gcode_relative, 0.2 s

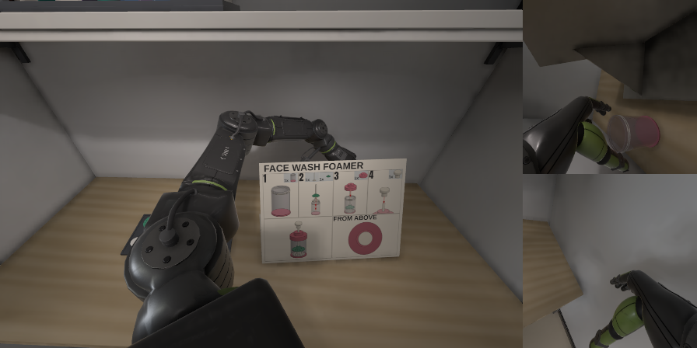R 546 -162 357, 0 0 -100, 100 0 0, 96, tips 15 -12 123, 21 106 124, 4 106 125, -13 107 122, -28 104 102. L 608 456 110, 42 18 -89, -39 92 0, 91, tips 15 5 125, 24 -102 126, 7 -101 126, -10 -40 66, -21 -39 60. Base. Head 62 38. Camera 66 77 584, 37 69 -62, 88 -47 0

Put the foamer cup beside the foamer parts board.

T1 G91 G1 X-0.5 Y0.4 Z0.3
T2 G91 G1 X0.2 Y0.8 Z-11.3 A0.0 B0.0 C0.0 S93.4
